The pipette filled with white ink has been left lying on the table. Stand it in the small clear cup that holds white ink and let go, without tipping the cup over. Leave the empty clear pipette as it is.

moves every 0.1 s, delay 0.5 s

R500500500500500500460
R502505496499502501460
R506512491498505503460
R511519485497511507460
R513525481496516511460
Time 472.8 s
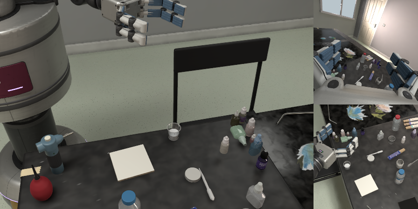C540 R508574404576507436436492423120e466488446

R515530479499520513460
R517534477503522513460
R518538476507523513460
R518540476512522512463
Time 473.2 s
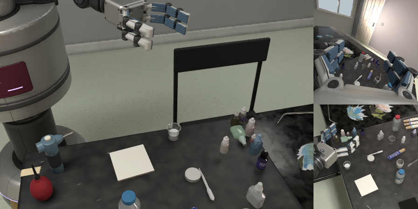C540 R510578402573508432433489427103e467490446

R518541475516520509500
R517540474519519507500
R516541474522517506500
R516541475524514503500
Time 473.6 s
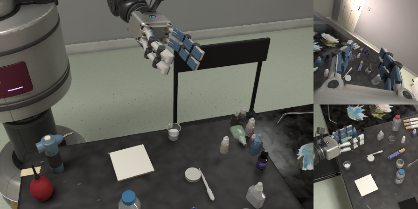C540 R516590392548518414418475449066e471497447

R514542476525511501500
R513542476526509499500
R512541477526506497500
R510540478526504494500
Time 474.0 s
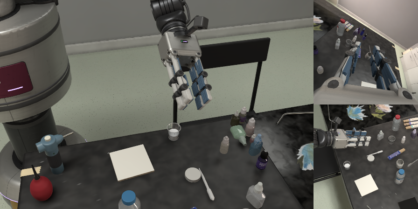C540 R524608382517543411409473469034e476505441

R508538481523503493500
R506534485519502492500
R503528491512500494500
R501521494506500497500
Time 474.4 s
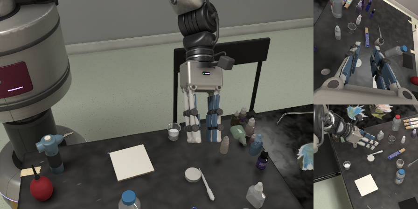C540 R530625372503572431405481476034e478513427

R500513497502500499500
R500505499
hold
hold
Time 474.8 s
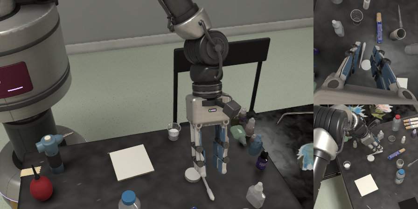C540 R533641364508589456403498477034e476521413

R500501500
R501506499501500500500
R501511498
R501515498
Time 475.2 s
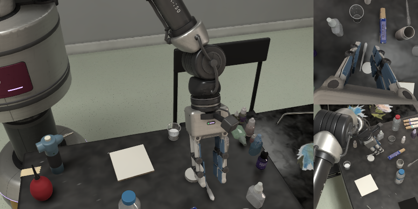C540 R533645363510591459403500477034e476526409

R500516499
R500512500
R500509500
hold
hold
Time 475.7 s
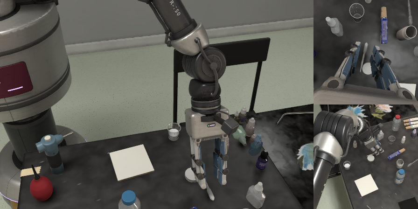C540 R534648363510591459403500477034e477529409

hold
R500500500500500500473
hold
hold
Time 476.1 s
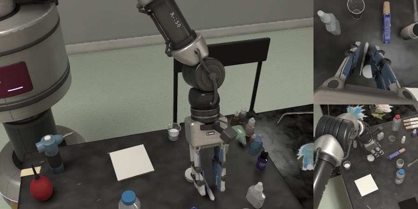C540 R534653362510591459403500477034e477533409

hold
hold
hold
hold
hold
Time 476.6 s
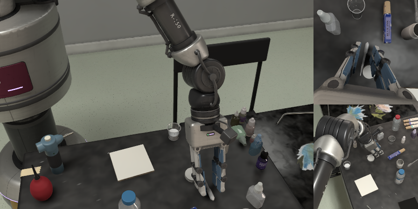C540 R534653362510591459403500477029e477533409

hold
R500501500500500500512
hold
hold
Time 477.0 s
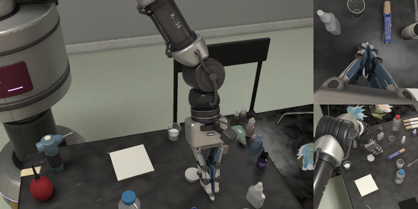C540 R534653362510591459403500477003e477533409

R500500500
hold
hold
hold
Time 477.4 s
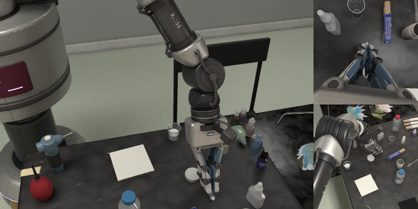C540 R534653363510591459403500477004e477533409

R500500501
R500501502
R500502502
R500502501
R501502500
R501502500
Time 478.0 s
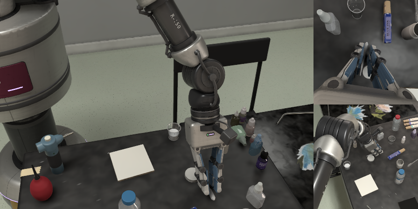C540 R534653363510591459403500477016e477533409

R500502500
R500500500
hold
hold
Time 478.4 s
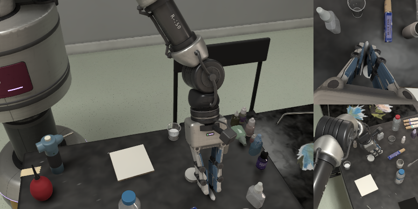C540 R534654363510591459403500477016e477533409

hold
hold
hold
R500500500500500500491
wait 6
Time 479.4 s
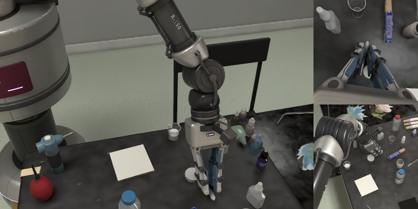C540 R534654363510591459403500477016e477534409

hold
R500491502497500502500
R500482504492500503500
R500476509486499505500
R498475514481498507500
R498474519477496507500
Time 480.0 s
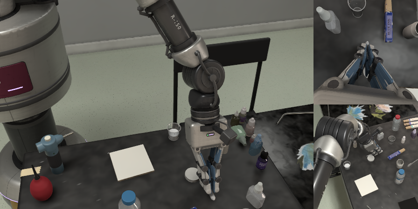C540 R534654363510591459403500477005e477534409

R498475523475494506500
R497477526474492504500
R497480527475490501500
R495484529476487499500
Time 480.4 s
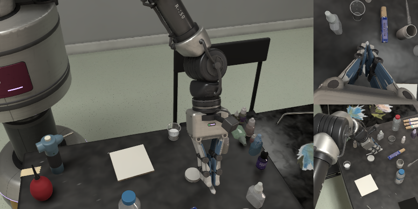C540 R534648365506586450403494477005e479530414

R494486530477485498500
R493489530479484497500
R491492531481482495500
R489494531484479494500
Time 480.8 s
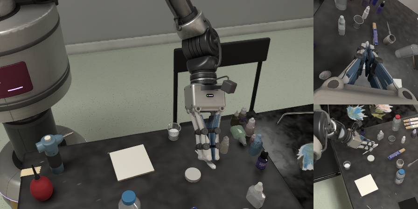C540 R533637374506565424406478474005e482529429

R488496529488477493500
R486498525492477491500
R484500523496477489500
R484501518502478487500
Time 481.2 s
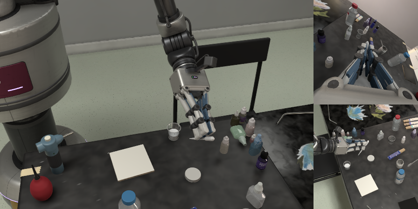C540 R530631386525538411412471463005e483531443

R485502512507480487500
R486504506509484488500
R489505503509489489500
R492506501507493492500
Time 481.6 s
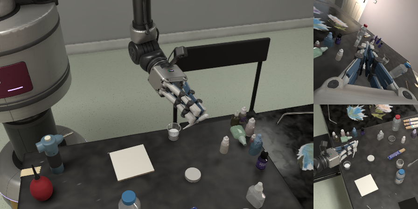C540 R526629398555518418423472442005e483536450

R494506501505496495500
hold
hold
hold
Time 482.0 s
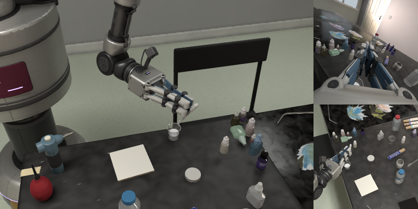C540 R520629404578511438439489421005e484542444

R498509499
R496517500
R495522501
R496521502
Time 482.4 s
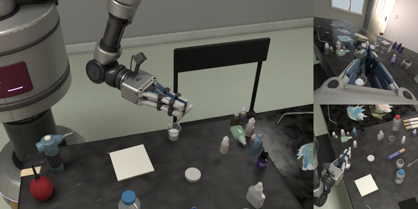C540 R517631405583509445444501417005e484546440

R497519502
R497515502
R498508501
hold
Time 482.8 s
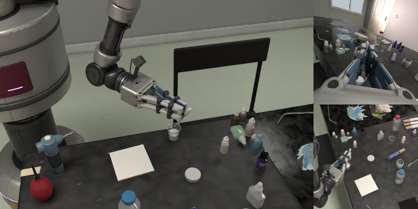C540 R516635405583509444444500417005e483550440

hold
hold
R500500500500499500532
hold
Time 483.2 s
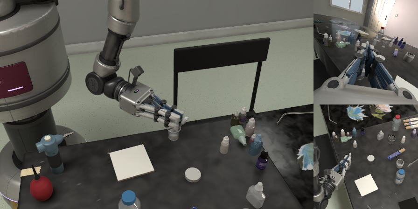C540 R515643405583508444444500417005e482558441

R500500500500500500500
hold
hold
hold
hold
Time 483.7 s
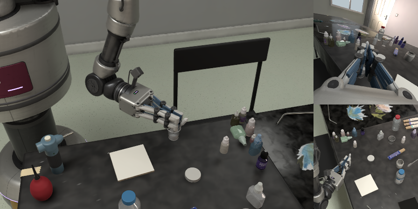C540 R515643405583508445445500417005e482558441

hold
R499496500
R497487501
R496478503
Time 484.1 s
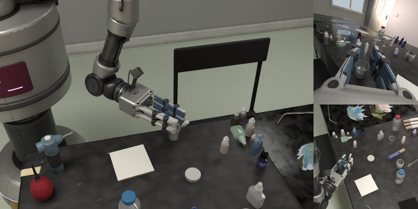C540 R515643405583508445445500417034e482558441

R496472504
R496474503
R497480502
R498488501
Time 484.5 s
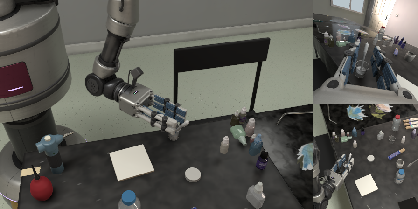C540 R515643406583508445445500417038e482558441

hold
R500499500
hold
hold
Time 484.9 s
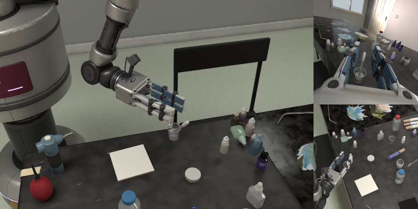C540 R513633407583509445445500417038e483548442

hold
hold
hold
hold
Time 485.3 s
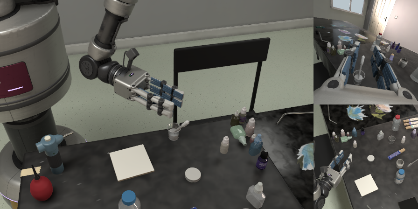C540 R512629407583509445445500417038e484546443

hold
hold
hold
hold
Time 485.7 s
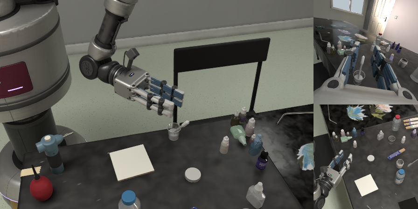C540 R512629407583508445445500417038e484546443

hold
hold
hold
hold
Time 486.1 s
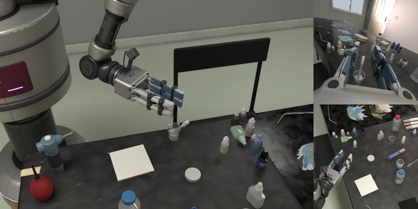C540 R512629407583508445445500417038e484546443

hold
hold
hold
hold
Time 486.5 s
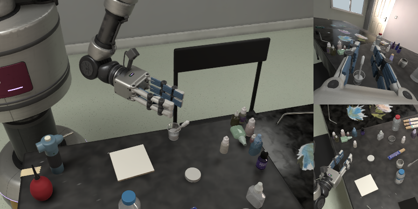C540 R512629407583508445445500417038e484546443

done
